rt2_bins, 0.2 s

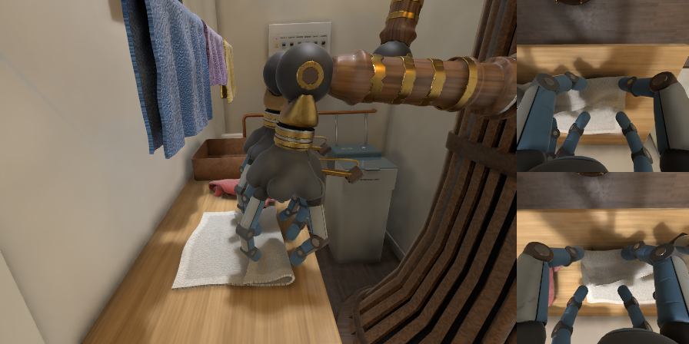R 534 95 915, 15 0 -99, 70 71 10, 89, tips 0 -55 179, 54 0 179, 0 54 179, -54 0 179. L 520 242 915, 16 0 -99, -70 70 -11, 76, tips 0 48 178, 48 0 179, 0 -48 178, -48 0 179. Base. Camera 534 632 1202, 3 -93 -36, -100 -2 -3

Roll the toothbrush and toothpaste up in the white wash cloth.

0 129 129 122 127 130 128 129 128 126 128 130 128 128 128 130 128 126 128 128 125 126 122 129 132 128 153 128 130 129 130 128 129 128 126 129 126 128 129 128 128 128
